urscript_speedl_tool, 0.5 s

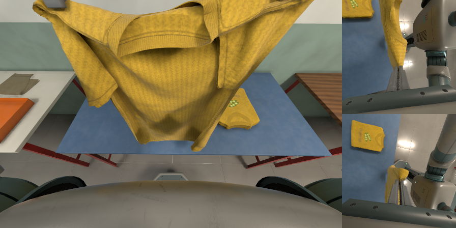R 165 35 244, 0 98 -21, 1 -21 -98, 5. L -175 45 243, 2 98 -21, 1 -21 -98, 4. Base. Head 0 56. Camera 716, 0 83 56, 100 0 0

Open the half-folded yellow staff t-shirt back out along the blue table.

speedl(in_tool([0.000, 0.000, 0.000, 0.00, 0.00, 0.00]), a=5) # right
rq_move(255) # right
speedl(in_tool([0.000, 0.000, 0.000, 0.00, 0.00, 0.00]), a=5) # left
rq_move(255) # left
set_base([0.000, 0.000, 0.000])
set_head([0.00, 0.00])
